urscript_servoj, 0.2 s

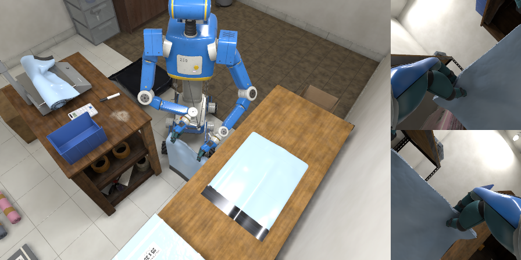R joints 33 17 -83 92 -37 -116 108, 486 -70 583, 55 -38 -74, 62 -42 67, 8, tips 15 27 125, 22 50 126, 8 49 126. L joints 14 35 -38 88 154 -1 -117, 605 107 586, 55 -37 -74, -61 42 -67, 8, tips 18 -26 126, 22 -48 125, 7 -49 126. Torso joints 428. Base. Camera 1324 123 1967, -56 -4 -83, -8 100 1
servoj([0.5787, 0.2908, -1.4422, 1.5971, -0.6506, -2.0199, 1.8914]) # right
rq_move(235) # right
set_thumb([0.015, 0.027, 0.125]) # right
set_index([0.022, 0.050, 0.126]) # right
set_middle([0.008, 0.049, 0.126]) # right
servoj([0.2383, 0.6143, -0.6601, 1.5388, 2.6793, -0.0132, -2.0480]) # left
rq_move(235) # left
set_thumb([0.018, -0.026, 0.126]) # left
set_index([0.022, -0.048, 0.125]) # left
set_middle([0.007, -0.049, 0.126]) # left
set_torso([0.428])
set_base([0.000, 0.000, 0.0000])

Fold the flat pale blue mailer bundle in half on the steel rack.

servoj([0.5767, 0.2875, -1.4467, 1.5938, -0.6555, -2.0224, 1.8950]) # right
rq_move(255) # right
set_thumb([0.018, 0.064, 0.111]) # right
set_index([0.018, 0.028, 0.115]) # right
set_middle([0.005, 0.038, 0.119]) # right
servoj([0.2321, 0.6090, -0.6536, 1.5357, 2.7289, -0.0214, -2.1076]) # left
rq_move(255) # left
set_thumb([0.019, -0.066, 0.111]) # left
set_index([0.019, -0.027, 0.114]) # left
set_middle([0.005, -0.039, 0.120]) # left
set_torso([0.453])
set_base([0.000, 0.000, 0.0003])
